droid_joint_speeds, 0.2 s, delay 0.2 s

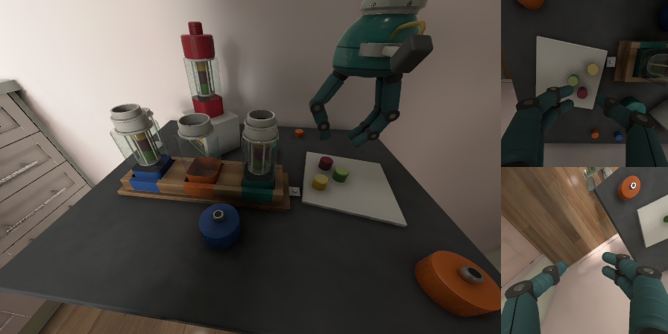R joints 79 92 -62 108 103 -89 -34, 415 -373 230, 2 3 -100, 35 94 4, 51, tips 0 -35 145, 12 34 147, -12 34 146. L joints 92 25 -75 77 87 -86 -8, 476 -28 107, -1 0 -100, -19 98 0, 32, tips 0 25 145, 12 -24 147, -12 -23 146. Torso joints 480. Base. Head 20 40. Camera 188 29 243, 72 26 -64, 34 -94 0

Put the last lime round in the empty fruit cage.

[0.00, 0.00, 0.00, 0.00, 0.00, 0.00, 0.00, 0.59, 0.000, 0.000, 0.000, 0.000, 0.000, 0.000, 0.000, 0.000, 0.000, -0.08, -0.11, -0.04, -0.13, -0.08, 0.08, -0.03, 0.75, 0.000, 0.000, 0.000, 0.000, 0.000, 0.000, 0.000, 0.000, 0.000, 0.000, 0.000, 0.000, 0.00, 0.00, 0.00]
